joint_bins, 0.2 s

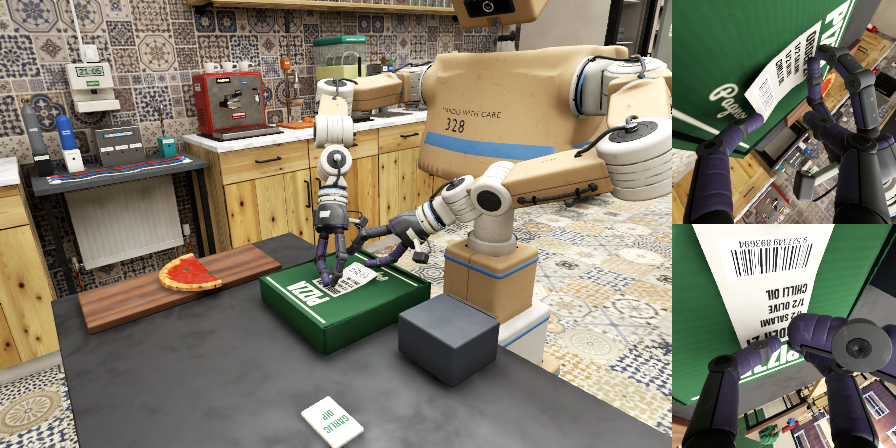R joints 89 2 -106 64 -44 -4 68, 541 11 73, 37 38 -85, 0 91 41, 7, tips 0 -11 145, 0 12 147. L joints 76 30 -106 108 -10 -31 -60, 456 7 95, 52 -65 -56, 72 -2 69, 42, tips 0 29 146, 0 -30 147. Torso joints 547. Base. Camera 953 637 465, -53 -77 -35, -81 58 -4

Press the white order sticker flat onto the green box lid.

128 128 128 128 128 128 128 44 128 128 128 128 128 128 128 129 128 132 128 125 128 80 128 128 128 128 129 128 128 128 128 128
